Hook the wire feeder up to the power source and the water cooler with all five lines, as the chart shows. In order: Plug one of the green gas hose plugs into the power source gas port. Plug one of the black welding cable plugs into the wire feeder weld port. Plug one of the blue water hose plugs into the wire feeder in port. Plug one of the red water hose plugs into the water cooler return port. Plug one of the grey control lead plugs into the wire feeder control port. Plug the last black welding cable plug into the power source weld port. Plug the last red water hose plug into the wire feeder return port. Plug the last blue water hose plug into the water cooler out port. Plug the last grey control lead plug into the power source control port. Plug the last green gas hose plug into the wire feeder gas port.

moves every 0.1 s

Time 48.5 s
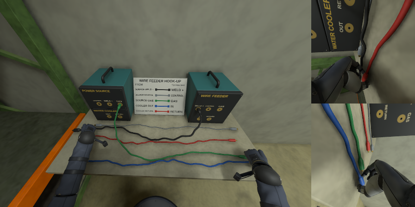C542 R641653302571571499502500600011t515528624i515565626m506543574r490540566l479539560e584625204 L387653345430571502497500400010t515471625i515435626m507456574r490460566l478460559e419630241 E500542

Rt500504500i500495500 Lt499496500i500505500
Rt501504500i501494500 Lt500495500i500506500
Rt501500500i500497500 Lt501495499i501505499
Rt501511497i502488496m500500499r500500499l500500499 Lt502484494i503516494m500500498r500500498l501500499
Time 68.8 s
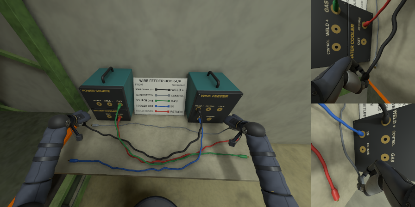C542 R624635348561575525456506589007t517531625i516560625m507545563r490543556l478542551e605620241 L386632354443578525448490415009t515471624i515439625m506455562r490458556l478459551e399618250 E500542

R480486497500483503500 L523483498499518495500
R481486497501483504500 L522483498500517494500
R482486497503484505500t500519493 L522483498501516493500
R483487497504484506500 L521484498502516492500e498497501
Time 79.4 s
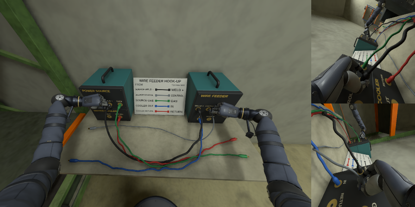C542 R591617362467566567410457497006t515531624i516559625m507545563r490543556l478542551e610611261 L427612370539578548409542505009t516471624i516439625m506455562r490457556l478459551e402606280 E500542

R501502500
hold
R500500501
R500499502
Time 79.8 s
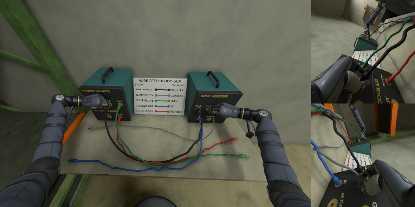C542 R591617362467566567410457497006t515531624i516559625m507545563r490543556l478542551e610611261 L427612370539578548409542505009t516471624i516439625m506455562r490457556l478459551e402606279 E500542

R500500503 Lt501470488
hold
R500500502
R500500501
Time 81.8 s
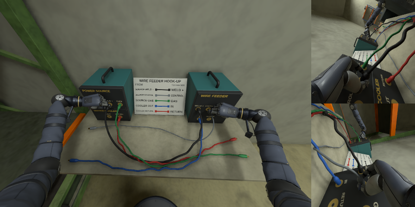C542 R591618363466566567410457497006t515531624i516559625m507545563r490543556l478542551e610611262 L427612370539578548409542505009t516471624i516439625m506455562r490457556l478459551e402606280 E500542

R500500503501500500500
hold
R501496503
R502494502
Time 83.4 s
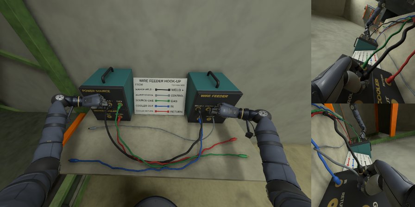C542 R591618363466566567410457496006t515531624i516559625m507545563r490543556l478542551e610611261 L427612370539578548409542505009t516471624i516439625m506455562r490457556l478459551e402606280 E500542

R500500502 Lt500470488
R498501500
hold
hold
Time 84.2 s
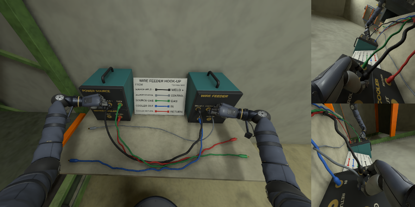C542 R590618362466566568410457496007t515531624i516559625m507545563r490543556l478542551e609612261 L427612370539578548409542505009t515471624i516439625m506455562r490457556l478459551e402606279 E500542

R500500503
hold
hold
R500499503
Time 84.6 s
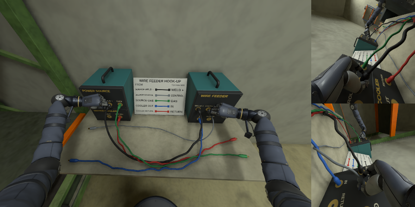C542 R590618363466566567410457496007t515531624i516559625m507545563r490543556l478542551e609612261 L427612370539578548409542505009t515471624i516439625m506455562r490457556l478459551e402606280 E500542

hold
R501500504
hold
R500500503
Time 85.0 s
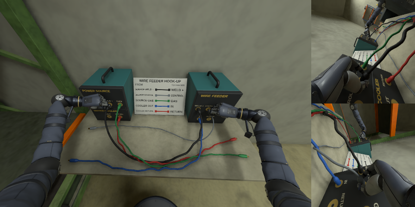C542 R591618363466566567410457496007t515531624i516559625m507545563r490543556l478542551e609612262 L427612370539578548409542505009t515471624i516439625m506455562r490457556l478459551e402606280 E500542

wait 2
R500500503500500500500
hold
R500499502
R498499501
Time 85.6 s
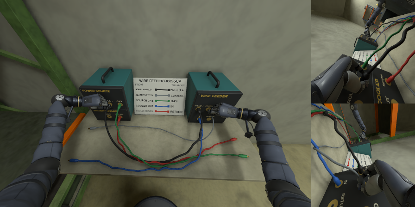C542 R590618363466566567410457496007t515531624i516559625m507545563r490543556l478542551e609612262 L427612370539578548409542505009t515471624i516439625m506455562r490457556l478459551e402606280 E500542

hold
R499499501
R499499501
R498499500
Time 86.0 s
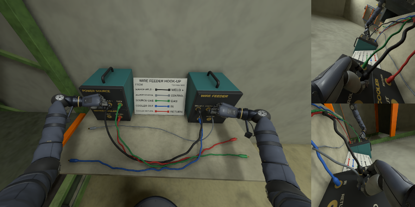C542 R590618362466566567410457496007t516531624i516559625m507545563r490543556l478542551e609612261 L427612370539578548409542505009t515471624i516439625m506455562r490457556l478459551e402606279 E500542

R498498499
R499499500
R500500502
hold
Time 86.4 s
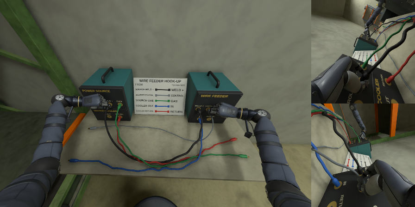C542 R590617362466566567410457496006t515531624i516559625m507545563r490543556l478542551e609612261 L427612370539578548409542505009t515470624i516439625m506455562r490457556l478459551e402606279 E500542

R500500503
R501501503
hold
R502501502
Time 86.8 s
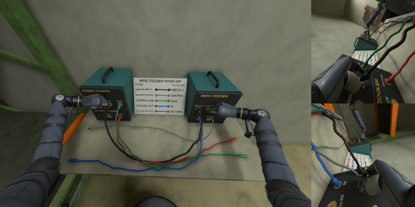C542 R590617363466566567410457496007t516531624i516559625m507545563r490543556l478542551e609612262 L427612370539578548409542505009t515470624i516439625m506455562r490457556l478459551e402606280 E500542

R502500501
R501499501
hold
R501499499
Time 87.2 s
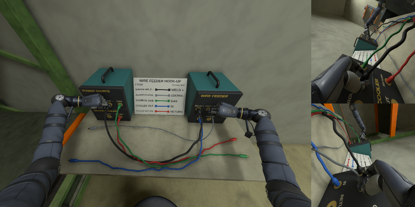C542 R590617362466566567410457496007t515531624i516559625m507545563r490543556l478542551e609612261 L427612370539578548409542505009t515470624i516438625m506455562r490457556l478459551e402606279 E500542

R502499500
R501499502
hold
R500500503
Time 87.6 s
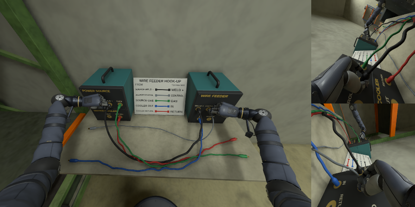C542 R590617362466566567410457496007t515531624i516559625m507545563r490543556l478542551e610611261 L427612370539578548409542505009t515470624i516438625m506455562r490457556l478459551e402606280 E500542

R499501503
hold
R500500501
R501500500
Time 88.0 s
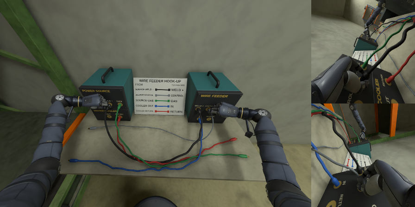C542 R590617362466566567410457496007t516531624i516559625m507545563r490543556l478542551e609611261 L427612370539578548409542505009t515471624i516439625m506455562r490457556l478459551e402606280 E500542

R502500501
R501500500
R501499499
R501500501
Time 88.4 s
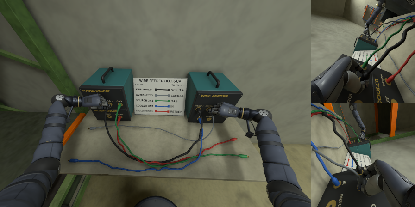C542 R591616362466566567410457496007t515531624i516559625m507545563r490543556l478542551e610611261 L427612370539578548409542505009t515470624i516438625m506455562r490457556l478459551e402606279 E500542

R501500502
hold
R500500503
R500501503
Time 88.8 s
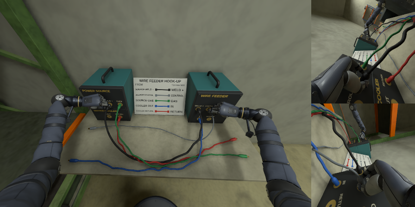C542 R591616362466566567410457496006t516531624i516559625m507545563r490543556l478542551e610611262 L427612370539578548409542505009t515470624i516438625m506455562r490457556l478459551e402606280 E500542

hold
R501501502
R502501500
hold
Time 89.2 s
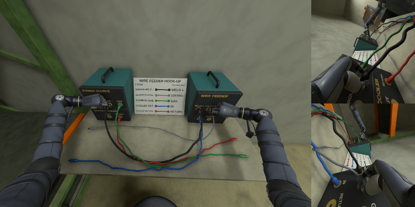C542 R591617362466566567410457496007t515531624i516559625m507545563r490543556l478542551e610611261 L427612370539578548409542505009t515470624i516439625m506455562r490457556l478459551e402606279 E500542

hold
R501501500
hold
R501501501
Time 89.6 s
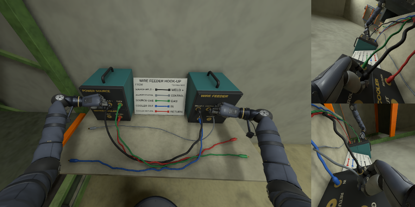C542 R591617362466566567410457496007t515531624i516559625m507545563r490543556l478542551e610611261 L427612370539578548409542505009t515470624i516438625m506455562r490457556l478459551e402606279 E500542

R501500502
R500500503
hold
R500499502
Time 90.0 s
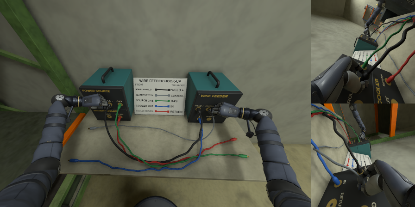C542 R591617362466566567410457496006t515531624i516559625m507545563r490543556l478542551e610611262 L427612370539578548409542505009t515470624i516439625m506455562r490457556l478459551e402606280 E500542

hold
R502501500
R501502501
R500501501
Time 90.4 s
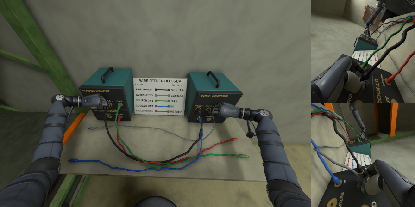C542 R592617362466566567410457496006t515531624i516559625m507545563r490543556l478542551e610611261 L427612370539578548409542505009t515470624i516439625m506455562r490457556l478459551e402606279 E500542

R500500500
hold
hold
R500500497499500500500t503529488i505473487 Lt502471488i506530485
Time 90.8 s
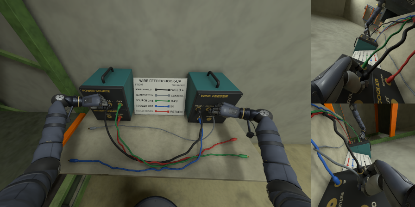C542 R592617362466566567410457496006t515531624i516559625m507545563r490543556l478542551e610611261 L427612370539578548409542505009t515470624i516439625m506455562r490457556l478459551e402606279 E500542

R501500493498500500500t503532486i506470485
R502499487495499500500t504533486i506469485
R502497483492499500500
R502497486493499500500
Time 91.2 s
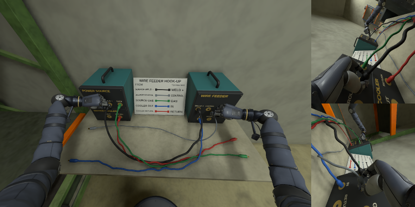C542 R592616356466571561410457499006t515531624i516559625m507545563r490543556l478542551e612611258 L427612370539578548409542505009t515471624i515439625m506455562r490457556l478459551e402606279 E500542

R502498490495499500500
Ri506469484
R500500499499500500500
hold
hold
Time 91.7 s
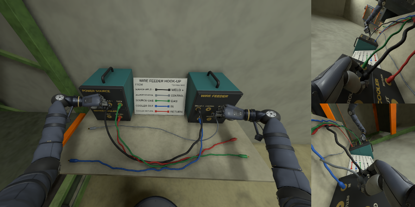C542 R593616354465573559410457500006t515531624i516559625m507545563r490543556l478542551e614610256 L427612370539578548409542505009t515471624i515439625m506455562r490457556l478459551e402606279 E500542

hold
hold
R499501503499501500500
R498502507499502500500
R497502512498504499500
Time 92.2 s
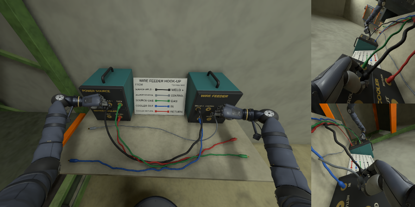C542 R592617356467574559410457503006t514531624i516559625m507545563r490543556l478542551e613610257 L427612370539578548409542505009t515471624i515439625m506455562r490457556l478459551e402606279 E500542

R496502515497505499500
R496503513498504500500
R497502509499503500500
R499501505
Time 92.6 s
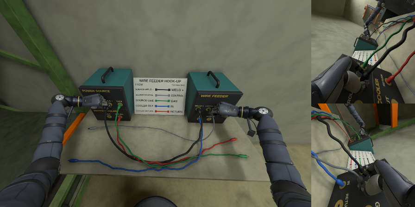C542 R591618361471576558410458509006t514531624i516559625m507545563r490543556l478542551e612610260 L427612370539578548409542505009t515471624i515439625m506455562r490457556l478459551e402606279 E500542

hold
R500500500
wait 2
Rt506533486
hold
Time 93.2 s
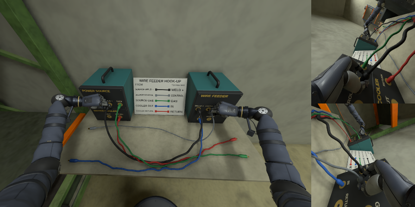C542 R591618361471576558410458509006t515531624i516559625m507545563r490543556l478542551e612610261 L427612370539578548409542505009t515471624i515439625m506455562r490457556l478459551e402606279 E500542

hold
R500500500499501500500
R500499503
R500499506500501500500
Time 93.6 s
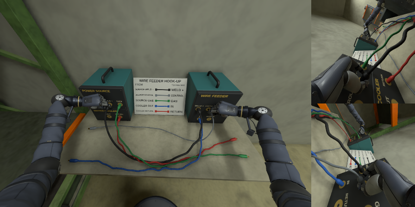C542 R591618362471576558410458510006t515531624i516559625m507545563r490543556l478542551e612610261 L427612370539578548409542505009t515471624i515439625m506455562r490457556l478459551e402606279 E500542

R500500507
R500500505
R501500503
hold
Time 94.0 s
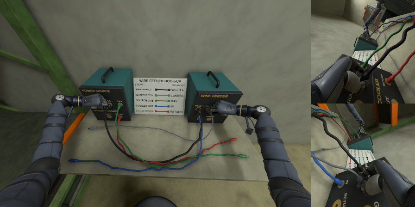C542 R591618364471576558410458510006t516531624i516559625m507545563r490543556l478542551e611609263 L427612370539578548409542505009t515471624i515439625m506455562r490457556l478459551e402606280 E500542

R501501502
hold
hold
R502501505502499499500 L500500504503501500500
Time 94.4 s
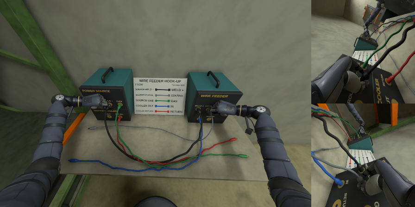C542 R591618364471576558410458510006t516531624i516559625m507545563r490543556l478542551e611609263 L427612371539578549409542506009t515471624i515439625m506455562r490457556l478459551e402606280 E500542

R502501508504497499500 L500500507507501500500
R502501510505496499500 L500501509508501501500
R502502511505496499500 L499501511507501501500
R503503512504498500500 L499501512506501501500
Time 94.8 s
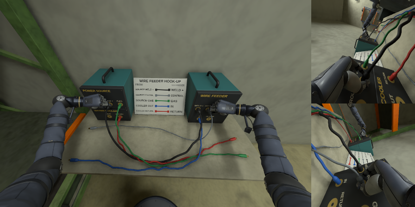C541 R591618367468572562409459501006t519531624i516559625m507545563r490543556l478542551e610609268 L427611373540573556409540512009t518471624i516439625m506455562r490457556l478459551e403606282 E500542

R503503514502499500500 L499502514504501500500
R503503515t500532486 L499502515502500500500
R503503514 L499502513
Lt499471488i505529486
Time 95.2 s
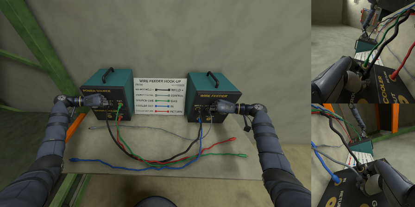C541 R591618369467571562409459499005t520532624i517559625m507545563r490543556l478542551e609608271 L427611375541571557410540515008t520470623i516438625m506455562r490457556l478459551e404606284 E500542

L499503512
L499503512
hold
R502503510
R502502506500504500500 L499503506499497500500
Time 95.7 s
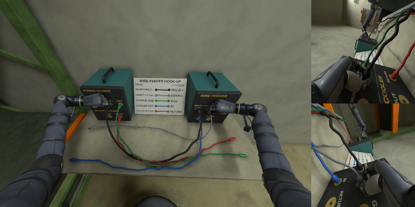C541 R591618369467571562409459499005t520532624i517559625m507545563r490543556l478542551e609608271 L427611376541571557410540515008t522469623i517438625m506455562r490457556l478459551e404606284 E500542

R501502502499505501500 L500502502498495499500
R500501499498505501500 L500502499498495499500
R500500497498504500500 L500501497498496499500
R500500497499503500500 L500500497
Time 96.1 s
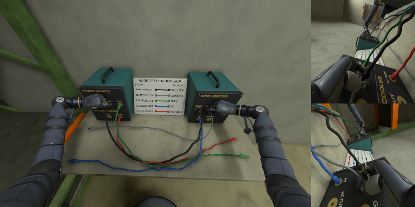C542 R591618366470572562409458505006t518531624i516559625m507545563r490543556l478542551e610610264 L427611373538572558409541509008t519470623i517438625m506455562r490457556l478459551e403608278 E500542

hold
Lt502471488
Rt504532485
Rt503525491i504476490 Lt502477492i503523491
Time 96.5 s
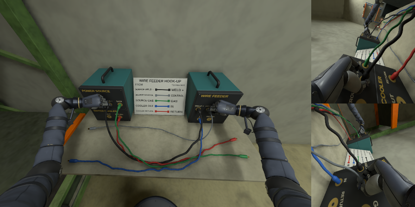C542 R591618365471572563409458507006t517532624i516559625m507545563r490543556l478542551e610610263 L427611372538572558409542507008t518470624i517438625m506455562r490457556l478459551e403608277 E500542

Rt501509498i501491498 Lt501492498i501508498
Rt500499500i500501500 Lt500501500i500499500
Rt500498500i499502500 Lt500502500i499498500
Rt500497499i499503499 Lt500503500i500497500
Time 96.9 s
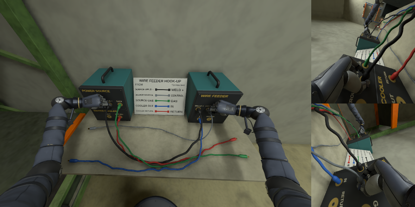C542 R591618365471572563409458507009t517529625i516562626m507545563r490543556l478542551e610610263 L427611372538572558409542507012t518472624i517435626m506455562r490457556l478459551e403608277 E500542

Rt500496499i499503499 L500500499t500504500i500497500
Rt499492500i499509500m500499505r500498504l500499504 Lt498507500i499492500m500501505r500502504l500500503
Rt499494500i500508500m500499504r500499504l500499503 Lm500502507r500501504l500501503
Rm500499508r500498507l501498506 Lm500501508r500502507l501502506
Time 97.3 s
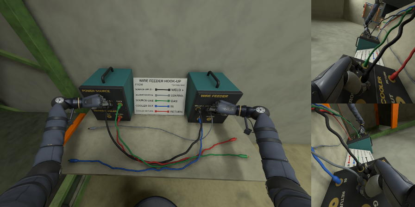C542 R591618365471573563409458507019t516523624i515570626m507544566r490542559l478541554e610610263 L427611372538572558409542507021t517478624i516428626m506456566r490459559l478459553e403608277 E500542

Rm500500506r500499504l500499503 Lt498502501m500500506
Rm500500506r500500503l500500503 L500499499i499500500m500500505r500500504l500500503
R501498498r500500502l500500502 L499498497t499500500r500500502l500500502
R502496496r500500502 L497496495500499500500r500500502l500500502
